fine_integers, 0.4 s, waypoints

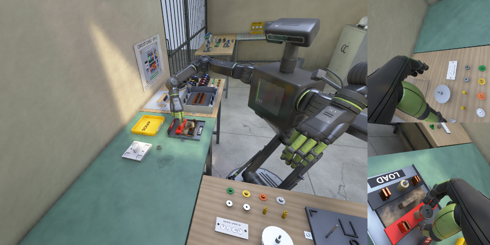R 479 -279 930, 0 -1 -100, 15 99 -1, 36, tips 15 21 124, 24 72 125, 6 72 125, -10 40 65, -22 39 59. L 337 371 1172, 0 0 -100, -100 0 0, 96, tips 15 12 123, 21 -106 124, 4 -106 125, -13 -107 122, -28 -104 102. Base. Camera 737 584 1537, -25 -78 -58, -93 36 -8
47931,-27940,93046,2417,31270,-209,3572,1549,2136,12414,2415,7194,12518,648,7223,12523,-968,4019,6493,-2164,3860,5912,33655,37117,117180,22202,-22200,-10,9600,1506,1200,12308,2108,-10566,12423,400,-10619,12530,-1252,-10691,12154,-2812,-10438,10221,0,0,0

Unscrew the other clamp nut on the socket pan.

47817,-27712,93207,12182,28864,7,3633,1576,2051,12420,2334,7257,12525,646,7277,12523,-950,3995,6621,-2148,3869,5941,33662,37133,117181,22196,-22191,-3,9600,1506,1200,12308,2108,-10565,12424,400,-10618,12530,-1252,-10691,12153,-2811,-10437,10222,3,-1,2
